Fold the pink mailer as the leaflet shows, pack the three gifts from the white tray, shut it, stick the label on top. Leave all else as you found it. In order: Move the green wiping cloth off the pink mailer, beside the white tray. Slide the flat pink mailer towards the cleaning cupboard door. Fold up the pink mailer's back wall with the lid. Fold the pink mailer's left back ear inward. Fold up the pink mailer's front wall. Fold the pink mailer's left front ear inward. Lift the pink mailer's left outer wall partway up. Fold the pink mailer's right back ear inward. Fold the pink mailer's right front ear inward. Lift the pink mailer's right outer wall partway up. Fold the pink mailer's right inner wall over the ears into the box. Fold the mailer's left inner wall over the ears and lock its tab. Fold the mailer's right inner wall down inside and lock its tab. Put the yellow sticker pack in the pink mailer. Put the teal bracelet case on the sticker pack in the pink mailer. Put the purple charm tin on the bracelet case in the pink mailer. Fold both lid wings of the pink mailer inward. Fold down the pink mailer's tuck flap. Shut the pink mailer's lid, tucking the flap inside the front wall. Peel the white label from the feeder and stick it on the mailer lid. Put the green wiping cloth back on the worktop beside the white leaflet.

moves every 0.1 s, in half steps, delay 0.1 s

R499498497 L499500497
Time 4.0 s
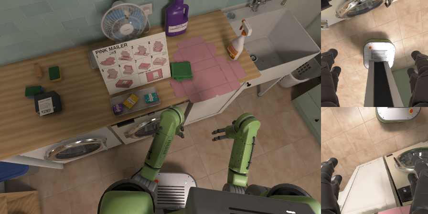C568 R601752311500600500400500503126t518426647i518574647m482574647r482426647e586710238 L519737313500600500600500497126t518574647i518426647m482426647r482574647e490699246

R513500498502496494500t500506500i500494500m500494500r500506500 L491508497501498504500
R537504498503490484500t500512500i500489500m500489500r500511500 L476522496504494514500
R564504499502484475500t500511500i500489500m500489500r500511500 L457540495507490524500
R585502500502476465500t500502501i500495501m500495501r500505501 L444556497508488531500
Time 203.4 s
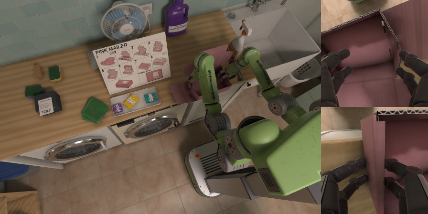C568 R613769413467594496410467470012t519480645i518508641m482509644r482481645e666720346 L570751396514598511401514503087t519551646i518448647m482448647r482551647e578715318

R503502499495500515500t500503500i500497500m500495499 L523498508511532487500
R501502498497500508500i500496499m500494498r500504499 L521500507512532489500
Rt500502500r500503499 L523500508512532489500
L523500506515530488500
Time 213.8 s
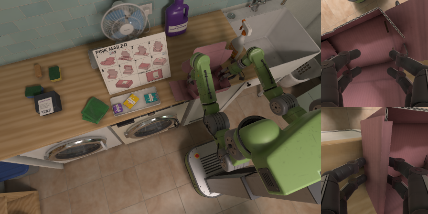C568 R612768412456590492415456472030t518477646i518523646m482523647r482478646e668721346 L568750397518598513402517508050t518533647i518467647m482467647r482533647e576714318

Rt501501500i500498500 L475502487491466514500
L475500487493466514500
Rr500501500 L475500487495468513500
L481500489496476511500
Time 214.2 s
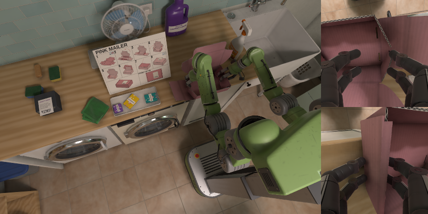C568 R612768413456590492415456472030t519478646i518523647m482523647r482478646e668721346 L561751394505599510402506482050t518533647i518467647m482467647r482533647e577713318

L486500491497482508500
L493500495501490504500
hold
Ri500497500 L501500498
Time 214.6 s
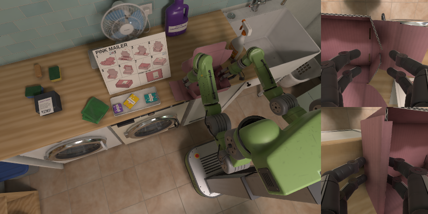C568 R612768413456590492415456472030t519478646i518523647m482523647r482477646e668720346 L558751393498600508405500468050t518533647i518467647m482467647r482533647e578713317

Rt500500501 L501498498500500500500
hold
L501498498t500501500i500498500m500498500r500502500
Rt499501500i500498499r500501500 L501508503496502505500
L502522507492504512500
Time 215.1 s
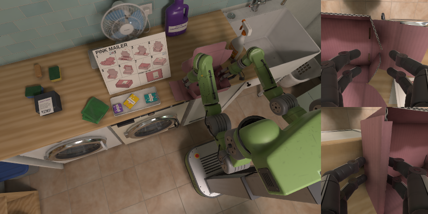C568 R612768412456590492415456472029t519477647i518523647m482523647r482477646e668720346 L558751393497600508405500468050t518533647i518467647m482467647r482533647e578714317

Rt499501499 L504536508494504511500t500501500
Rt500501499 L503546503498502506500
L501548498
Re499498502 L499542497t500498500i500502500m500502500r500498500e501532498
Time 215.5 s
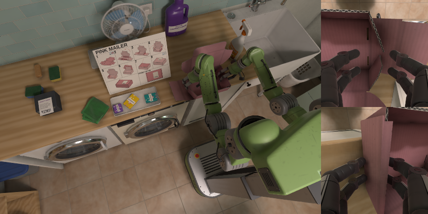C568 R612768413456590492415456472029t518478647i518523647m482523647r482478647e668720346 L558758394491600504405493470052t518534647i518466646m482466647r482534647e579717319

L501526498t500495500i500505500m500505500r500495500
Lt500495500m500505500
L503500499t500495500i500505500m500505500r500495500
Lt500495500i500505500m500505500r500495500
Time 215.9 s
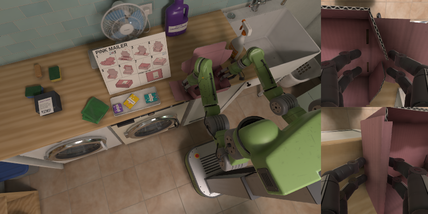C568 R612768412456590492415456472029t518477647i518523647m482523647r482478647e668720346 L558765394491600504405493470045t518530647i518469647m482469647r482531647e579721318

L503500497t500495500i500505500m500505500r500495500
L504498499t500495500i500505500m500505500r500495500
L504498499t500495500i500505500m500505500r500495500
Rt501501499 Lt500495500i500505500m500505500r500495500
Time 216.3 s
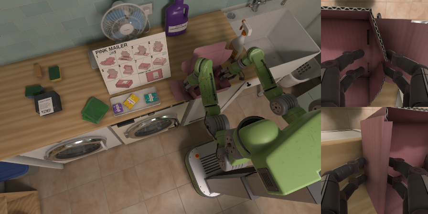C568 R612768412456590492415456472029t518477647i518523647m482523647r482478647e668720346 L558765394491599504405493470034t518525647i518475647m482475647r482526647e579721318

Rr500500501 L503498499t500495500i500505500m500505500r500495500
Rt501501500 L504498499t500495500i500505500m500505500r500495500
Lt500494500i500505500m500505500r500495500
L503500499t500494500i500505500m500505500r500494500
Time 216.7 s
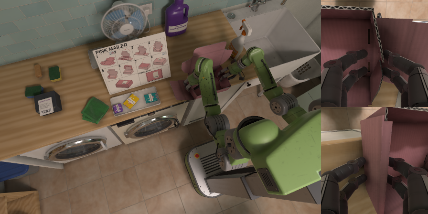C568 R612768413456590492415456472029t519478646i518523647m482523647r482477647e668720346 L559765395491599504405493470022t518519647i518481647m482480647r482521647e579721318

Rt500501500r500501499 L503500499t500494500i500505500m500506500r500494500
L504498499t500494500i500505500m500506500r500494500
Rt499500500 Lt500494500i500505500m500506500r500494500
L504498499t500494500i500505500m500506500r500494500
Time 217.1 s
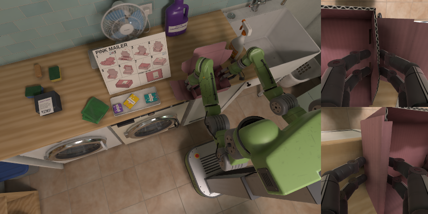C568 R612768413456590492415456472029t519478647i518523647m482523647r482477647e668720346 L559765395491599504405493470009t518512647i518486647m482487647r482515647e579721319

Lt500494499i500505500m500506500r500493499
L503500497i500505500m500506500r500493499
L503500497i500502499m500502499r500497499
L503500499t500494497i500508496m500507496r500493496
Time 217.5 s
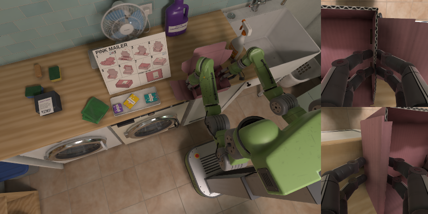C568 R612768412456590492415456472029t518477647i518523647m482523647r482477647e668720346 L560765395491599504405493470000t518507647i518490647m482493647r482509647e579721319

L503500499t500490495i500513493m500512493r500487493
Rt500501500 Lt500489495i500515493m500515493r500485493
Lm500514493
Lt500489495
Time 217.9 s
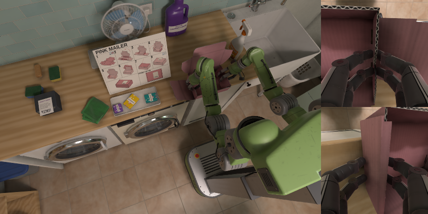C568 R612768413456590492415456472029t518477647i518522646m482523647r482477647e668720346 L560765395491600504405493470000t518505647i518492646m482494646r482508646e580721319

Ri500498500 Lt500490495m500513494r500486494
L501504498
Rr500501499 L501510498
L501514496
L503520497i500513494m500512494r500487494
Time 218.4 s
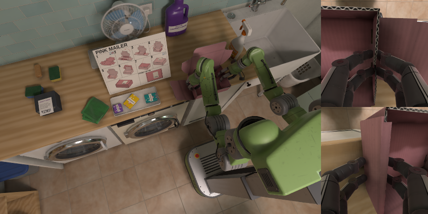C568 R612768412456590492415456472029t518477647i518522647m482523647r482478646e668720346 L560765395491599505405493470000t518505646i518492646m482494646r482508646e580721319

L501526496
L501530496
L499528496t501491496m500510496
Rt500501499
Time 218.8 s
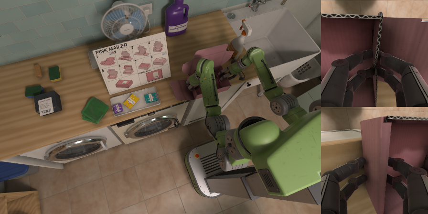C568 R612768412456590493415456472029t518477647i518522647m482523647r482478646e668720346 L561767395491599505405493470000t518505646i518491646m482495645r482509646e580722318

Rr500500501 Lm500509497
hold
Rt501500500m500498500
R503498499t500499500i500499500m500495500r500505500
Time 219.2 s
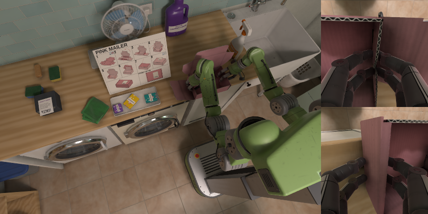C568 R612768412456590492415456472029t518477646i518522647m482523647r482477647e668720346 L561768396491599505405493470000t518505646i518492646m482495645r482509646e580723318

R505498498
R505498498m500500499r500506500
R505498498500502500500t500508498i500486496m500487496r500513496
R506498500t500520492i500470486m500470486r500528486
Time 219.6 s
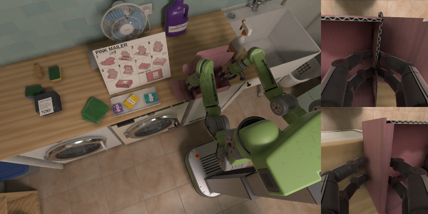C568 R613768412456590493415456472029t518477646i518522647m482522647r482481647e668720346 L561768396491599505405493470000t518505646i518492646m482495645r482508646e580723318

R506498500t500529486i500459476m500458476r500539475
R505498498502500501500m500467479r500534477
R507496498502502501500t500517491r500534478
Rt500516492
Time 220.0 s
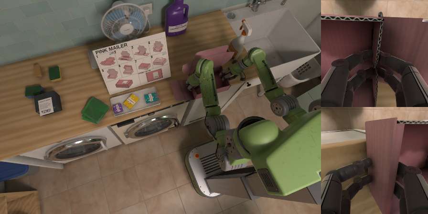C568 R614768412457590494414457473005t518490642i518511643m482511643r482488644e669721345 L560768395491599505405493470000t518505646i518492646m482495645r482508646e580723318

hold
Rm500467479
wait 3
R504500501
R504504501
R504508501
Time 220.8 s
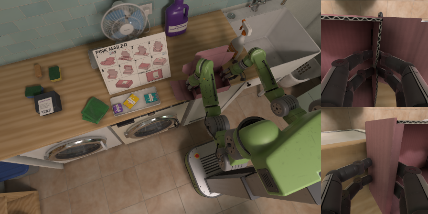C568 R614768412457590494414457473005t518490642i518511643m482511643r482488644e669721344 L560768395491599505405493470000t518505646i518492646m482495645r482508646e580723318

R502506501
R502504501 Li499513495m499509497r499487495
hold
hold
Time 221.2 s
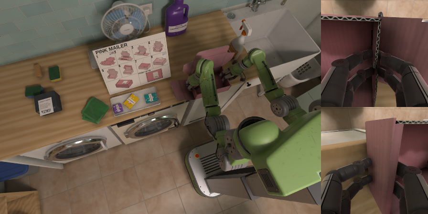C568 R614770412457590494414457473004t518490642i518510643m482511643r482489644e669721344 L561768395491599505405493470000t518505646i518492646m482494645r482508646e580723318

L502508494i499513494m499509496r499487494
L502500494t501493497i499510496m499507497r499490496
L499500496t500497499i500504499m500502499r500497499
L499498496t500501500i500499500m500499500r500501500
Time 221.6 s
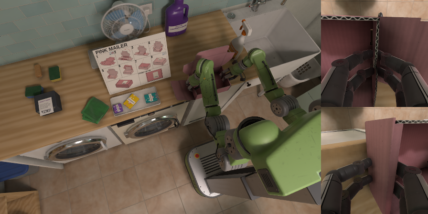C568 R615770412457590494414457473004t518490642i518510643m482511643r482489644e669721345 L561768395491599504405493470000t518506647i518491646m482494646r482509646e580723318

L499498497i500499500m500499500r500501500
L497498497t500502500i500498500m500498500r500502500
Li500498500m500498500r500502500
L497498497t500507500i500494500m500494500r500505500
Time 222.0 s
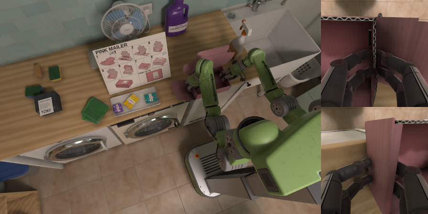C568 R615770412457590494414457473004t518490642i518510643m482511643r482489644e669721344 L560767395491600504405493470003t518508647i518489647m482492646r482511647e580722318

L496496499t500512500i500488500m500489501r500510500
L496492499t501504500i500496500m500498501r500501500
L500476500t501507500i500495500m500495501r500504500
L503456499t501511500i500493500m500492500r500508500
